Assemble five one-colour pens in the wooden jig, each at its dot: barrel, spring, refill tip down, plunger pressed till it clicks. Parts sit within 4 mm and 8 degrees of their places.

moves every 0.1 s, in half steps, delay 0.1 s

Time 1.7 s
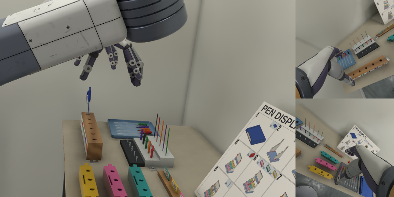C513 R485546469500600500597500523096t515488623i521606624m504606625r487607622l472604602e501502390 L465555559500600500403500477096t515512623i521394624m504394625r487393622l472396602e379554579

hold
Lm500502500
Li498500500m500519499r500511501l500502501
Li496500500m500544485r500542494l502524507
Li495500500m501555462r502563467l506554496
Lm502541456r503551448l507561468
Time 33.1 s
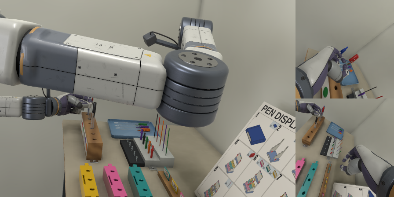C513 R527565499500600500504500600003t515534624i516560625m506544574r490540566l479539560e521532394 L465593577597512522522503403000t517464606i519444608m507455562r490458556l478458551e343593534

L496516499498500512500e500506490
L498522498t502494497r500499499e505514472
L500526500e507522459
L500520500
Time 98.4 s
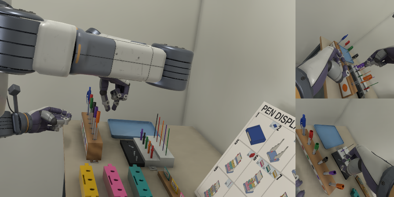C513 R485585541505600498573498568001t515535624i516558625m506544572r490540564l479539558e518535461 L454597539599507514514500401003t518466606i518439608m506457574r490460566l479460559e334604479

R574552456
R565560464
R550574478t500501500
R534578491e502530478
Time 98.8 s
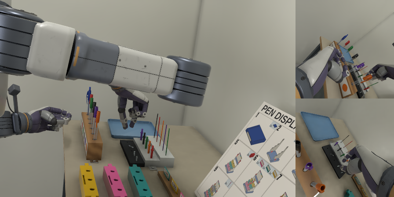C513 R500595532504600498573498569002t515534625i516559625m506544574r490540566l478539559e525540446 L454596538599507514514500401003t518466606i518439608m506457574r490460566l479460559e334604479

R520574499e495528495
R512562502e494524499
R506546501
R502532500
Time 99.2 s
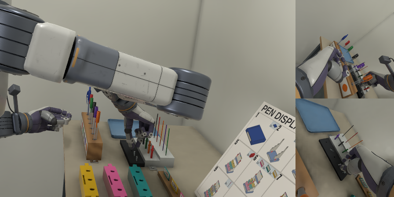C513 R505608531505600497573499568002t515535625i516559625m506544574r490540566l478539559e525546443 L454596539599507514514500401003t518466606i518439608m506457574r490460566l479460559e334604479

R500514500
hold
hold
hold
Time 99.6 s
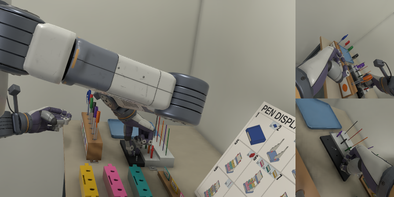C513 R505613531504600498573498568002t515535625i516559625m506544574r490540566l478539559e524548443 L454596539599507514514500401003t518466606i518439608m506457574r490460566l479460559e334604479

hold
R502500500
hold
hold
R498500502
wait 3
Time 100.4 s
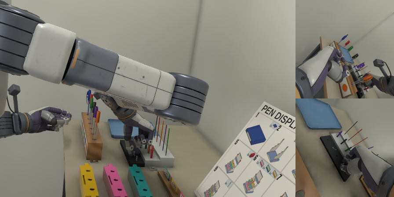C513 R505613531505600498573498568002t515535625i516559625m506544574r490540566l478539559e524548443 L454596539599507514514500401003t518466606i518439608m506457574r490460566l479460559e334604479

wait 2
Rt500504499i500498499
Rm500500499r500500499l501500499
Rt500502499i500499500m499500500r499500500l501500500
Rt500501499m500500499r500500499l500500499
Rm500500498r500500498l500500499
Rl500500498
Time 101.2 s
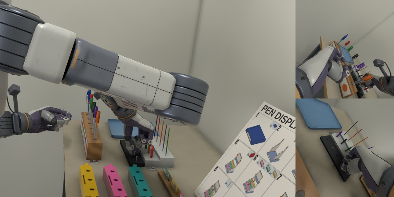C513 R505613531505600498573498568000t515538624i516558625m506544574r490540565l479539559e524548443 L454596539599507514514500401003t518466606i518439608m506457574r490460566l479460559e334604479

Rm500500498
Rt500500501r500501499
hold
hold
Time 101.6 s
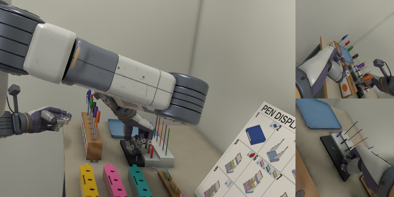C513 R505613531505600498573498568000t515538623i516557625m506544571r490540563l478539557e524548443 L454596539599507514514500401003t518466606i518439608m506457574r490460566l479460559e334604479

Rt500501500i500499500
Rm500500503r500499503l500500502
Rt500501500m500500502r500500502l500500501
Rm500500501r500500501
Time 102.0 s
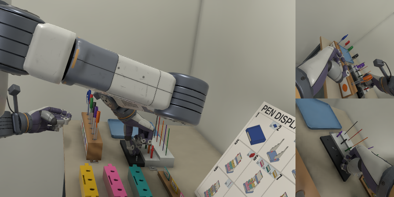C513 R505613531505600498573498568000t515539624i516557625m506544572r490541564l478539558e524548443 L454596539599507514514500401003t518466606i518439608m506457574r490460566l479460559e334604479

Rt500501500i500499500m500500498r500500498l501501499
Rr500500498
Rt500502500
R500498500i500498499l500500499
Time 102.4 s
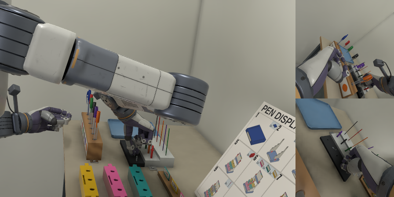C513 R505613531505600498573498568000t515539624i516557625m506544572r490540564l479540558e524548443 L454596539599507514514500401003t518466606i518439608m506457574r490460566l479460559e334604479

R500488500
R500474500i500499500
R494454501t500500499
R487438504t500497500m500500502r500500502l500499503
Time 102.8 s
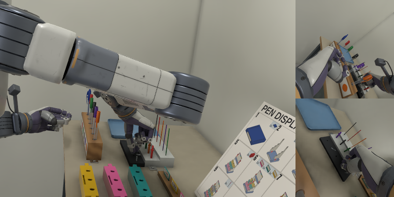C513 R505611531505600498573498568000t515540624i516555625m506544571r490540563l479540557e524547443 L454596539599507514514500401003t518466606i518439608m506457574r490460566l479460559e334604479

R479420507i500501500e504460515
R483442505m500500502r500500502l500500502
R491474503m500500502r500500502
hold
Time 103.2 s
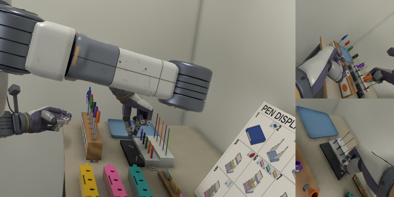C513 R502598532505600498573498568000t515538624i516556625m506544573r490540565l478539559e525541445 L454596539599507514514500401003t518466606i518439608m506457574r490460566l479460559e334604479

hold
R506510491t500497500i500503500
R509518481
R515526472
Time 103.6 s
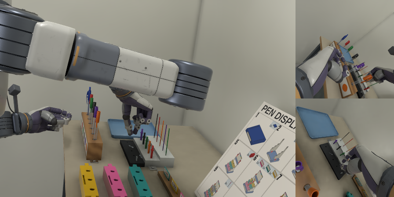C513 R502598532505600498573498568000t515537624i516556625m506544575r490540566l478539559e525541445 L454597539599507514514500401003t518466606i518439608m506457574r490460566l479460559e334604479

R517526470
R517528470
R515528472
R514528476
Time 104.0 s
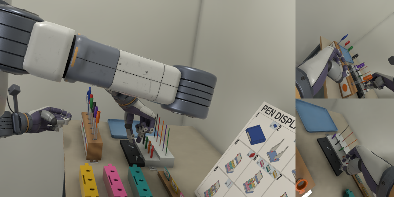C513 R505603526504600498573498568002t515535624i516559625m506544575r490540566l478539559e527543439 L454596538599507514514500401003t518466606i518439608m506457574r490460566l479460559e334604479

R510530479
R506528487
R503528494
R500526498e497506504
